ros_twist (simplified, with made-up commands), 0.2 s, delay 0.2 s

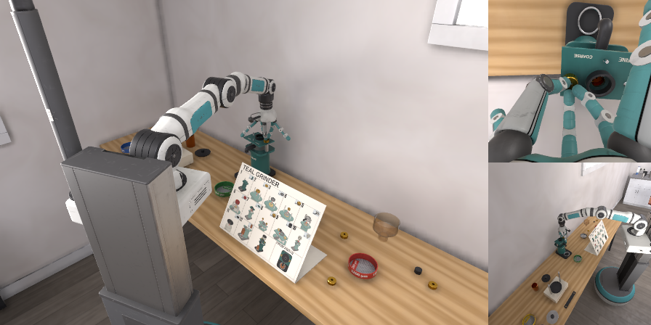R 803 -66 242, -1 0 -100, 99 16 0, 7, tips 0 -11 147, 113 -36 129, 7 10 147, -7 9 147, -113 -37 129. Base. Camera -613 -573 983, 79 35 -51, 39 -92 -4

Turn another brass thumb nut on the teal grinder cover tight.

twist: {linear: {x: -0.002, y: 0.001, z: -0.049}, angular: {x: 0.00, y: 0.00, z: 0.19}}
gripper: {position: 0.007}
thumb: {thumb_x: 0.000, thumb_y: 0.000, thumb_z: 0.000}
index: {index_x: 0.000, index_y: 0.000, index_z: 0.000}
middle: {middle_x: 0.000, middle_y: 0.000, middle_z: 0.000}
ring: {ring_x: 0.000, ring_y: 0.000, ring_z: 0.000}
little: {little_x: 0.000, little_y: 0.000, little_z: 0.000}
cmd_vel: {linear: {x: 0.000, y: 0.000}, angular: {z: 0.00}}
